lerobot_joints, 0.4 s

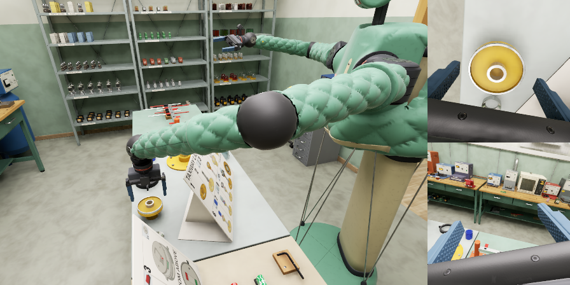R joints 18 86 -8 124 -83 14 -26, 721 -413 1330, 81 58 -7, 56 -74 37, 110. L joints 94 49 -117 83 -84 65 -33, 866 418 877, 0 0 -100, -91 -43 0, 110. Torso joints 736. Base. Camera 478 1087 1474, 17 -87 -46, -98 -18 -2
{"right_j1.pos": 18.0, "right_j2.pos": 86.2, "right_j3.pos": -7.9, "right_j4.pos": 123.6, "right_j5.pos": -83.3, "right_j6.pos": 14.3, "right_j7.pos": -26.3, "right_grip.pos": 100, "left_j1.pos": 93.7, "left_j2.pos": 49.1, "left_j3.pos": -117.5, "left_j4.pos": 82.8, "left_j5.pos": -84.1, "left_j6.pos": 65.2, "left_j7.pos": -33.0, "left_grip.pos": 100, "t1.pos": 736.2, "forward.pos": 0.0, "left.pos": 0.0, "turn_left.pos": 0.0}

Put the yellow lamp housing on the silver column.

{"right_j1.pos": 18.0, "right_j2.pos": 86.2, "right_j3.pos": -7.9, "right_j4.pos": 123.6, "right_j5.pos": -83.3, "right_j6.pos": 14.2, "right_j7.pos": -26.3, "right_grip.pos": 100, "left_j1.pos": 93.3, "left_j2.pos": 49.2, "left_j3.pos": -117.6, "left_j4.pos": 82.4, "left_j5.pos": -84.2, "left_j6.pos": 64.8, "left_j7.pos": -30.6, "left_grip.pos": 100, "t1.pos": 736.2, "forward.pos": 0.0, "left.pos": 0.0, "turn_left.pos": 0.0}
